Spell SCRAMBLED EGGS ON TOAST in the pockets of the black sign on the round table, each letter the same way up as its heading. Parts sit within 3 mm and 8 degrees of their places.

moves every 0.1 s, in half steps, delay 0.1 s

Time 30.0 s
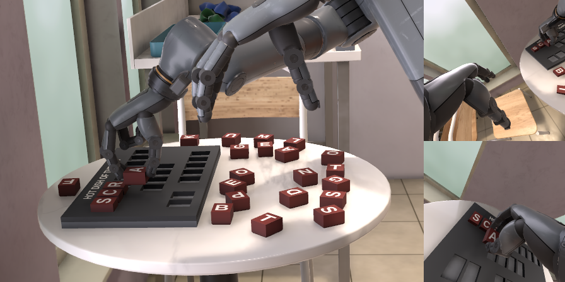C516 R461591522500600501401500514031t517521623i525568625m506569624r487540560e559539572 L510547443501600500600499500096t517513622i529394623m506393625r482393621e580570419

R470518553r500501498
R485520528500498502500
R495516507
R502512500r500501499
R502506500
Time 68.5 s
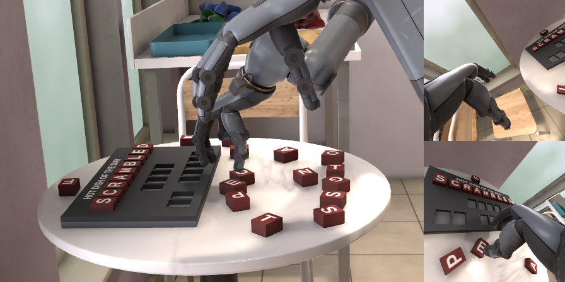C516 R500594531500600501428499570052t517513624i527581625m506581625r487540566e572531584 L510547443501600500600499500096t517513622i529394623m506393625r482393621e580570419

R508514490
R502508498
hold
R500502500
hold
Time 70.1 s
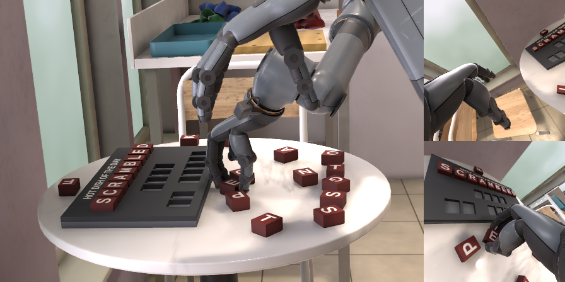C516 R502601527501600501431500572033t517520624i526570625m506570625r487540566e571536581 L510547443501600500600499500096t517513622i529394623m506393625r482393621e580570419

R492476500500494500500t501511498i500494499m500498499r500500497
R473468499500484500500t501516497i499493498m500496498
R451466502500472500500r500500497
R429476502500458500500i499491498m500494498r500500497e478462511
R414490501500450500500r500500497e475464507
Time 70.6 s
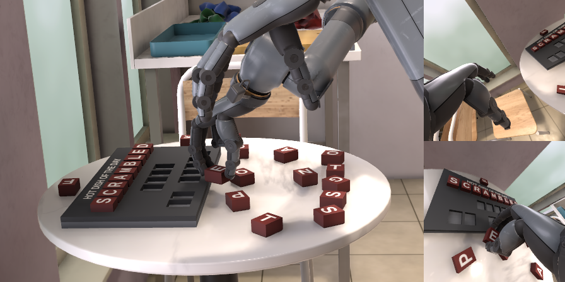C516 R494595527501600501420500560031t516522624i526569625m506570624r487540563e570532583 L510547443501600500600499500096t517513622i529394623m506393625r482393621e580570419

R408496501500446500500t502514497r500500497e474470501
R411498502500444502500e473472499
R423500502500452502500r500501497e477482497
R441504502500464500500e480492494
R465506499498478500500e489498494
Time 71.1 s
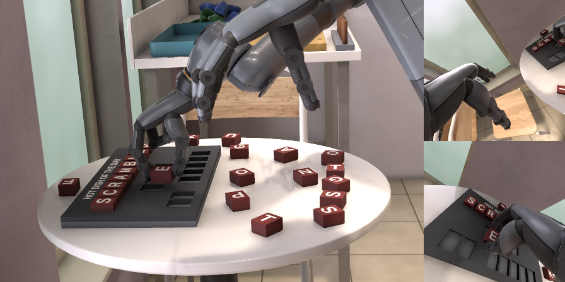C516 R470594528501600502401500514031t516522624i526569625m506570624r487541558e561524582 L510547443501600500600499500096t517513622i529394623m506393625r482393621e580570419

R485506499r500501499e495500497
R496504501500498502500
R500504500
hold
hold
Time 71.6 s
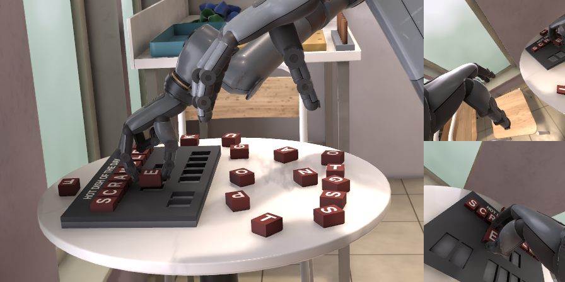C516 R468595528500600501401500510031t516522624i526569625m506570624r487542557e560525582 L510547443501600500600499500096t517513622i529394623m506393625r482393621e580570419

hold
R500510500498504500500t501511498i499494499m500495499r500501499
R500520502496506499500t500504500i500498500m500498500r500500499
R500518502496504499500t500499500i500501500m500501500r500499500
R500508500t500499500i500501500m500501500r500499501
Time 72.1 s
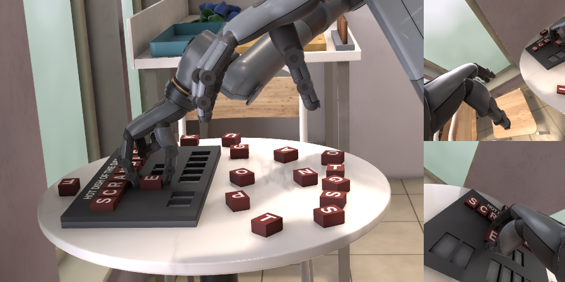C516 R468598528500600499401500513032t516521624i526570625m506570625r486542556e560526581 L510547443501600500600499500096t517513622i529394623m506393625r482393621e580570419

Rt500499500i500502500m500503500
R500502500t500498500i500503500m500503500
R500494500t500496500i501506500m500506500r500500501
R500486500m500507500r500499505
R500488498t501499499m500504500r500499505
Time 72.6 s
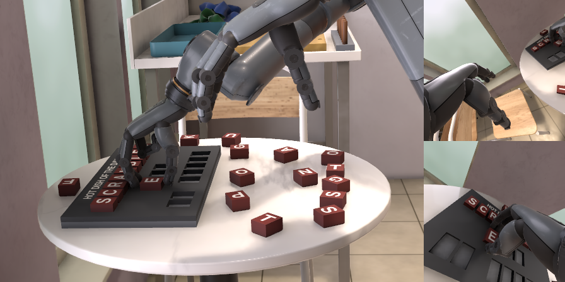C516 R468597528500600499401500513041t516517624i526575625m506575624r487542558e561526581 L510548443501600500600499500096t517513622i529394623m506393625r482393621e580570419

R500494500i500500499m500501500r500499506
R500498500t500501500r500500505
Rm500499500
R500498500r500500502
R502492500500498500500
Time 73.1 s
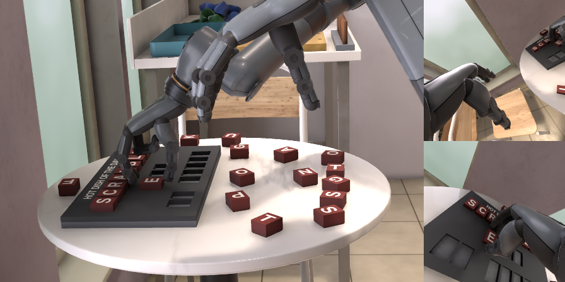C516 R468596528500600499401500513042t517517624i526576624m506577624r487541566e561525582 L510547443501600500600499500096t517513622i529394623m506393625r482393621e580570419

R510486500500492500500
R532486497500472500500
R558488496502450500500
R585494497502428500500
R601498496500414498500e545412538
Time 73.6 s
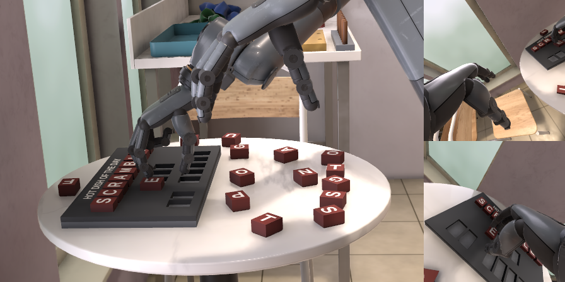C516 R477593527500600500401500486042t516518624i526576624m506576624r487540567e566520587 L510547443501600500600499500096t517513622i529394623m506393625r482393621e580570419

R599500494500414498500
R587500494500424500500
R579500496500430498500
R573500497500436498500
R567500496500442498500
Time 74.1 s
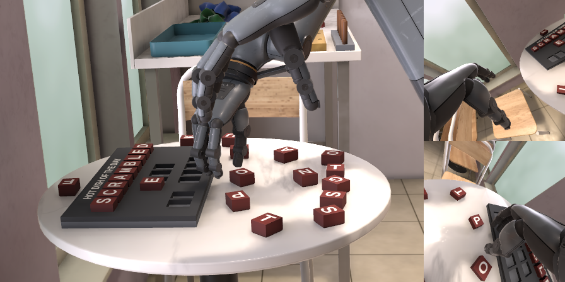C516 R503593526500600500440500420042t516518624i526576624m506576624r487540567e574495593 L510547443501600500600499500096t517513622i529394623m506393625r482393621e580570419

R567500496500444498500
R574500495500436498500
R586500492500424498500
R596498492500416498500e502492500
R605498493500408498500e500494500
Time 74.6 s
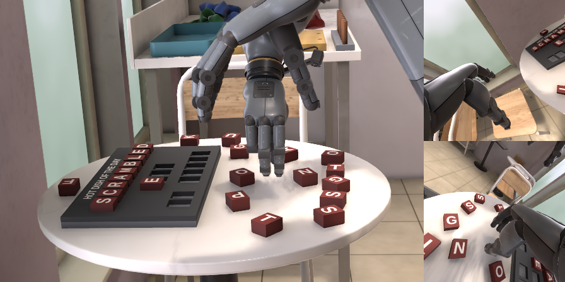C516 R525593525500600500501500400042t516518624i526576624m506576624r487540567e576490593 L510547443501600500600499500096t517513622i529394623m506393625r482393621e580570419

R601502494500410498500e494502499
R587510496500424498500e489510498
R563516497500444498500
R536516499500468498500
R514512499502486498500
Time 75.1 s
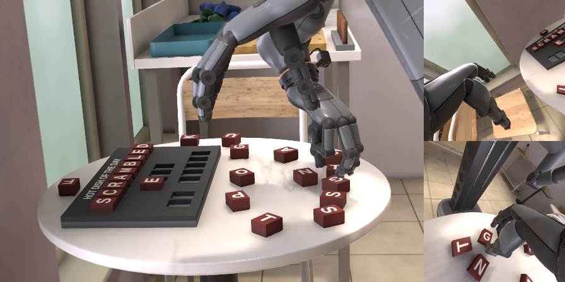C516 R545595524500600499557499418042t516518624i526576624m506576624r487540567e574492593 L510547443501600500600499500096t517513622i529394623m506393625r482393621e580570419

R504508499
R500504500
hold
R500500500
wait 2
R498510500498502500500
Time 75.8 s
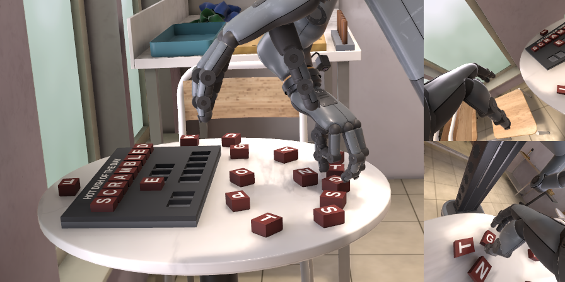C516 R545596524501600500559499419042t516518624i526576624m506576624r487540567e573493593 L510547443501600500600499500096t517513622i529394623m506393625r482393621e580570419

R498520498
R498520498
R498512500
hold
hold
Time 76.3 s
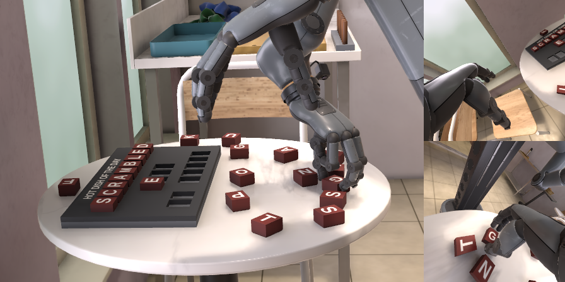C516 R545600524501600499558499418042t516518624i526576624m506576624r487540567e572495592 L510547443501600500600499500096t517513622i529394623m506393625r482393621e580570419

hold
R500502500t500505500i500496500m500496500
R500504500
Rt500505500i500496500m500496500
Rt500505500i500496500m500496500
R500486500t500500499i500496500m500496500
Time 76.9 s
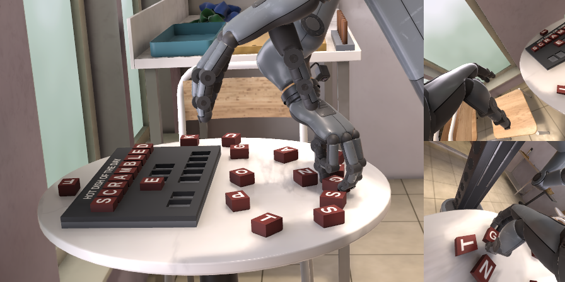C516 R545601524501600499558499418034t516522624i526572624m506573624r487540567e572495592 L510547443501600500600499500096t517513622i529394623m506393625r482393621e580570419

R496472501500504500500t501503499i500499500m500499500
R478458502500520500500t501509498i500498499m500498499r500500498
R457452507500538500500t501515497i500497499m500496498r500500497
R429466513500562500500i500495499r500500497
R405484515500584498500i500494499m500494498r500500497
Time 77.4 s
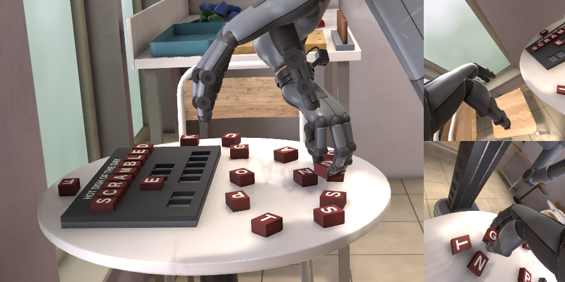C516 R540592525500600499545499411031t517524623i526572624m506572624r487540565e576490593 L510547443501600500600499500096t517513622i529394623m506393625r482393621e580570419

R389494519500596498500r500500497
R390500521500598500500r500500497
R406502517500584502500r500500497e496498499
R427500511500566502500e491502498
R435498509500558502500r500501497
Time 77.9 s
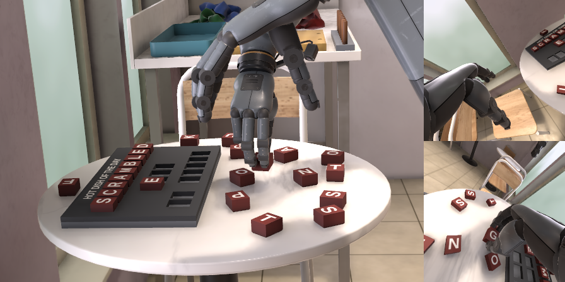C516 R513591530501600500465500406031t516524623i526572624m506572624r487540560e576488593 L510547443501600500600499500096t517513622i529394623m506393625r482393621e580570419

R437500509500556502500
R435502509500558502500e504544507
R435502509500558502500r500501499e507568505 Le502498500
R431502514500562502500e504576501
R411500516501578504500e486584491
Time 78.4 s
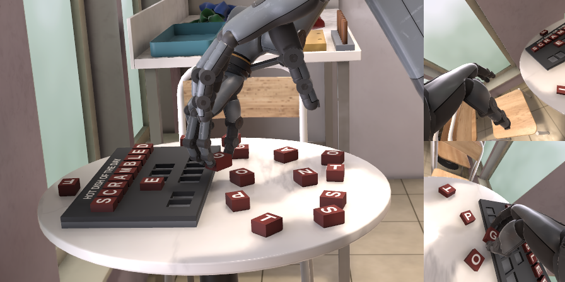C516 R495591533502600500422501438031t516524623i526572624m506572624r487542557e575497593 L510547443501600500600499500096t517513622i529394623m506393625r482393621e581570420

R398502519501590504500 Le499500494
R405510515501582504500
R427520511500564502500
R457520507502540502500
R482516502502518502500
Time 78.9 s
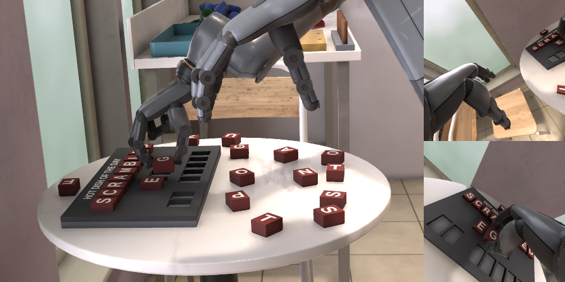C516 R472593537501600500400501503031t516524623i526572624m506572624r487542557e567519587 L510548443501600500600499500096t517513622i529394623m506393625r482393621e580570419

R496512501
R500508500
hold
hold
R500500500
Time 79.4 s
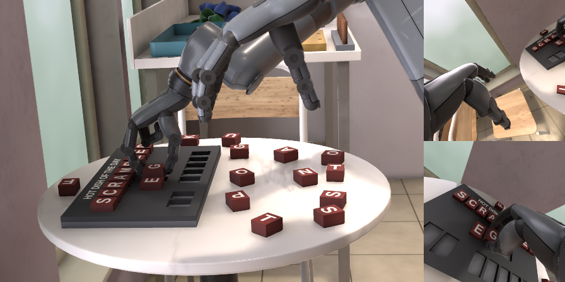C516 R469596537500600501401500511031t516524623i526572624m506572624r487542557e565523585 L510547443501600500600499500096t517513622i529394623m506393625r482393621e580570419

hold
R500502500t501509499i500495500m500495499r500501500
R502508500500502502500t500503500i500498500m500498500r500501500
R504514501499502504500t500499500i500501500m500501500r500499500
R502512502i500502500r500499500
R500508502500500502500t500499500i500502500m500502500
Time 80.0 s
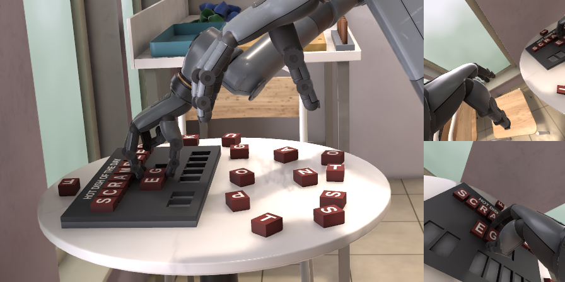C516 R470598537498600500401498511034t516522624i526572625m506573624r487542557e566524585 L510547443501600500600499500096t517513622i529394623m506393625r482393621e580570419

Rt500498500i500503500m500503500
R500498498t500497500
R500490498i500501500m500503500
R500482500
Rt500498500m500501500r500499504
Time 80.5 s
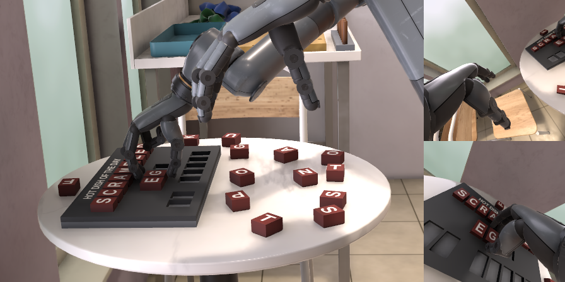C516 R470596537498600500401498511040t516519623i526575625m506576624r487542557e566524585 L510547443501600500600499500096t517513622i529394623m506393625r482393621e580570419

Rr500499505
Ri500501500r500499505
Rt501499500r500499506
R500498500
R502492502r500500503
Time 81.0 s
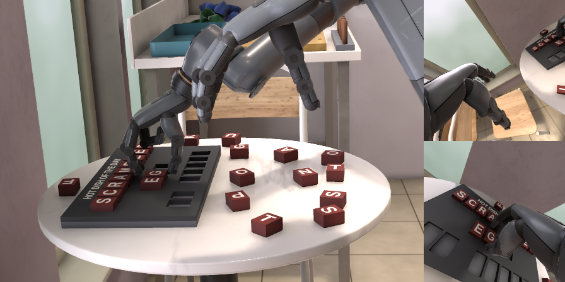C516 R470596537498600500401498511042t517518623i526576625m506577624r487540564e566524585 L510547443501600500600499500096t517513622i529394623m506393625r482393621e580570419

R507486507
R523486524r500500501
R540488547500498500500
R559492568e554438536
R572498581500498498500
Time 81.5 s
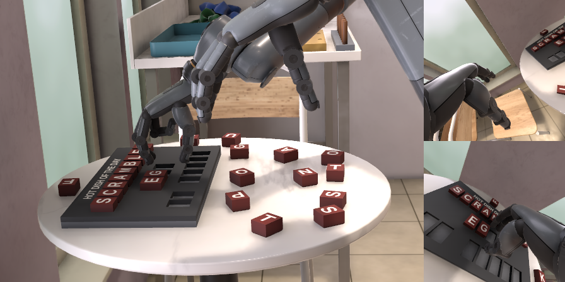C516 R476593544498600500401498510042t517518623i526576625m506577624r487540567e571518589 L510548443501600500600499500096t517513622i529394623m506393625r482393621e580570419

R577500584499496496500
R579502586
R577500586500498498500
R574502583500498498500
R564508571502498498500
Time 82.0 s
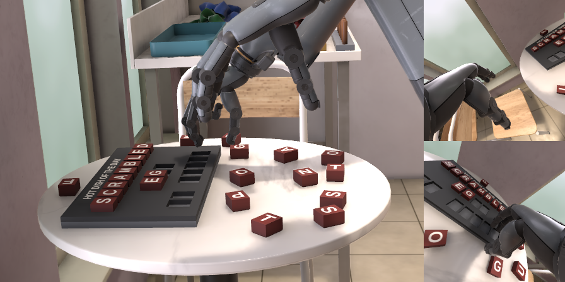C516 R497593568499600500400499508042t517518623i526576625m506577624r487540567e589496596 L510547443501600500600499500096t517513622i529394623m506393625r482393621e580570419

R548516553500498498500
R529518533500498498500
R513514516
R503508504
R500506500
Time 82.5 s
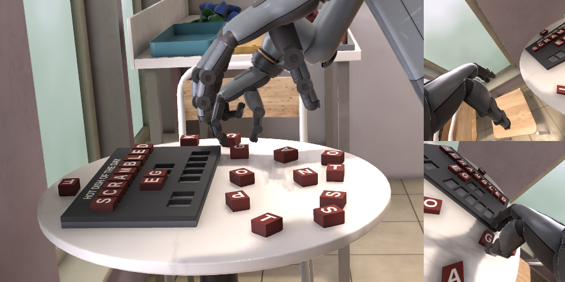C516 R507596578501600501400501507042t517518623i526576625m506577624r487540567e594488595 L510547443501600500600499500096t517513622i529394623m506393625r482393621e580570419

hold
hold
hold
R500510498
R502520498500498502500
R502518500
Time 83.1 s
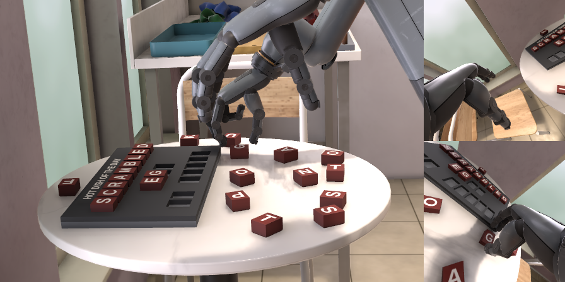C516 R507598578501600501400501507042t517518623i526576625m506577624r487540567e594489595 L510547443501600500600499500096t517513622i529394623m506393625r482393621e580570419

R500512500
hold
hold
Rm500501501
hold
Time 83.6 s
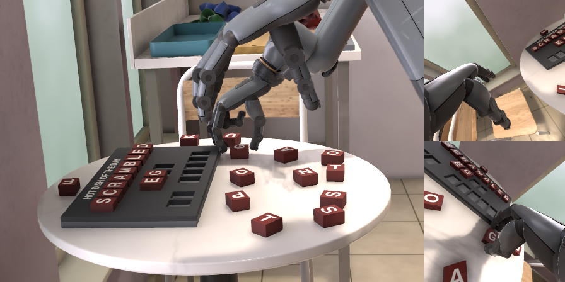C516 R507600578499600501400499506042t517518623i526576625m506575624r487540567e594492596 L510547443501600500600499500096t517513622i529394623m506393625r482393621e580570419

Rt500502500i500497500m500499501
R502504500t500505500i500495500m500496500
R502506500i500495500m500495500
Rt500504500i500495500m500495500
Rt500499500i500495500m500498500
R500490500t500502500i500499500
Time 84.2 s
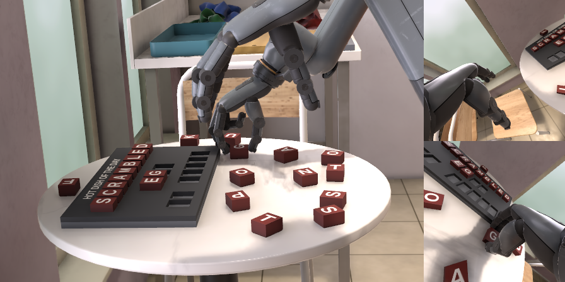C516 R507601578500600501400500506033t517521624i526571625m506571625r487540567e594493596 L510547443501600500600499500096t517513622i529394623m506393625r482393621e580570419

R497478496t500508499i500498499m500498499r500500498
R485468485t501514497i500496498m500495498r500500497
R468464472500502500500t501513497r500500497
R446474456t501513497i499493499m500493498r500500497
R431490441500504500500r500500497
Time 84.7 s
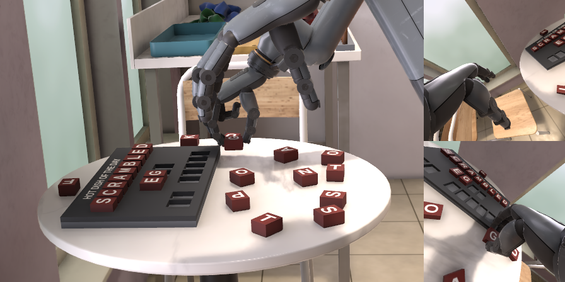C516 R502594574500600501400500507031t517523623i526571624m506571624r487540564e591492596 L510547443500600500600500500096t517513622i529394623m506393625r482393621e580570419

R422500430r500500497
R420500429500504500500r500500497e439574490
R418498427e431570482
R420498429502502500500r500501497
R435502440502502500500
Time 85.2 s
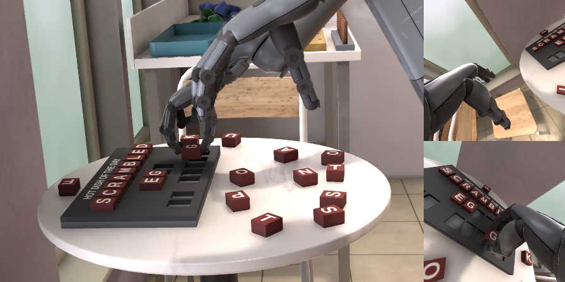C516 R482594557500600500400500509031t517523623i526570625m506570624r487540559e579508594 L510547443500600500600500500096t517513622i529394623m506393625r482393621e580570419

R450504455500504502500
R470504473r500501499
R488504490
R498504498
R500504500
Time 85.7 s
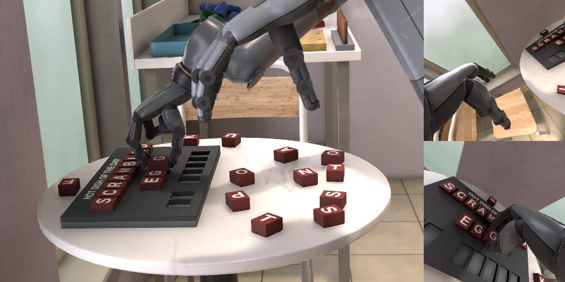C516 R470595546500600501401500511031t517523623i526570625m506570624r487542557e568518588 L510547443501600500600499500096t517513622i529394623m506393625r482393621e580570419

hold
hold
hold
Re506512499
Re515534495
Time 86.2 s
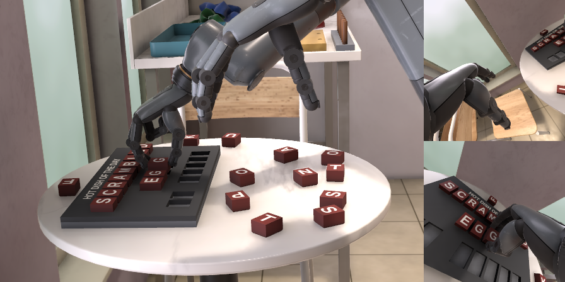C516 R470596546500600501401500511031t517523623i526570625m506570624r487542557e569519588 L510547443501600500600499500096t517513622i529394623m506393625r482393621e580570419

Re522552489
Re527564482
Re526568476
Re525568472
Re523570465
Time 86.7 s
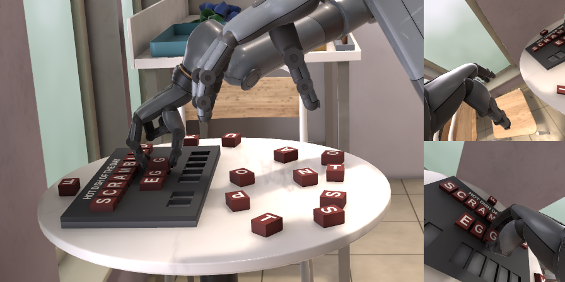C516 R470596546500600500401500511031t517523623i526570625m506570624r487542557e576536583 L510547443501600500600499500096t517513622i529394623m506393625r482393621e580570419

R500500502e524570456
Re520568449
Re517566443
R500500500e514564438
Re510560431
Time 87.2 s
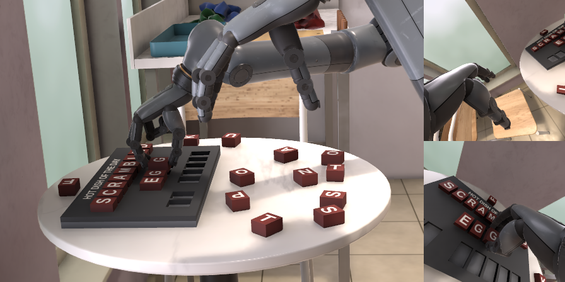C516 R470596546500600500401500511031t517523623i526570625m506570624r487542557e581554569 L510547443501600500600499500096t517513622i529394623m506393625r482393621e580570419

R500500500e505552427
Re504532450
R502500500
hold
hold
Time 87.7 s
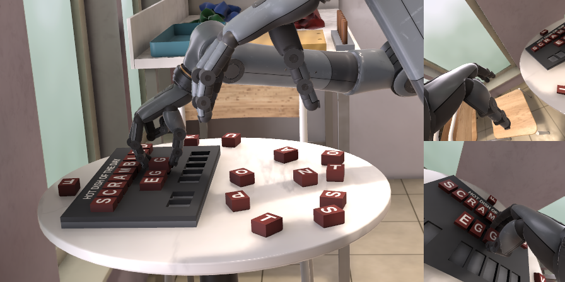C516 R471596546500600501401500511031t517523623i526570625m506570624r487542557e582562559 L510547443501600500600499500096t517513622i529394623m506393625r482393621e580570419

hold
R497502496t501509499i500495499m500496499r500501500
R496504493t500503500i500499500m500499500r500501500
R499510494t500499500i500501500m500501500r500499500
R500514498i500502500m500501500r500499500
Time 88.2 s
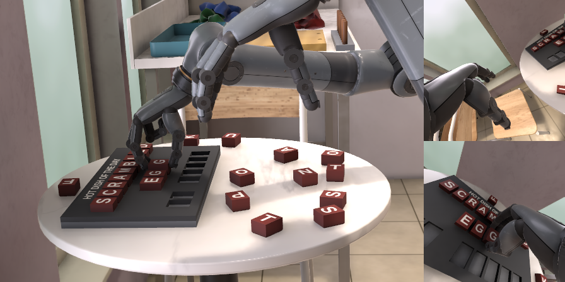C516 R470597545500600501401500511033t516522624i526571625m506571625r486542557e582562558 L510547443501600500600499500096t517513622i529394623m506393625r482393621e580570419

R500510500t500498500i500502500m500502500
R500500500t500498500i500502500m500502500
R500492500t500497500i500503500m500504500
R500484500i500503500m500504500r500500501
R500486500r500499505
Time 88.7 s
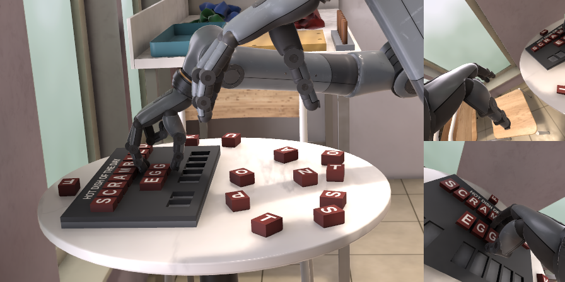C516 R470597545500600501401500511039t516519624i526574625m506575625r487542557e582562558 L510547443501600500600499500096t517513622i529394623m506393625r482393621e580570419

Rm500501500r500499505
Rr500499506
Rr500500505
R500498500500498500500t500497500i500503500m500502500r500500504
R502492500500496500500t500495500i500505500m500505500
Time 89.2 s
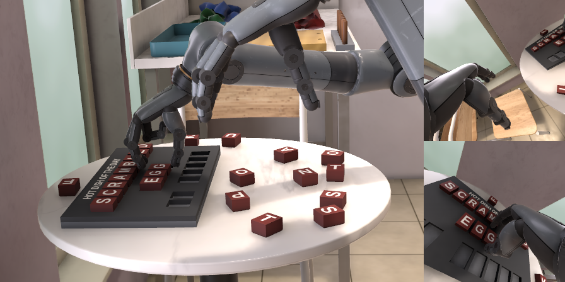C516 R470596545500600501401500511042t516518624i526576625m506576625r487540565e582562558 L510547443501600500600499500096t517513622i529394623m506393625r482393621e580570419

R505488495500490500500
R519488484502472500500r500500501
R533488473502448500500
R549492461500424498500
R562498453498408498500
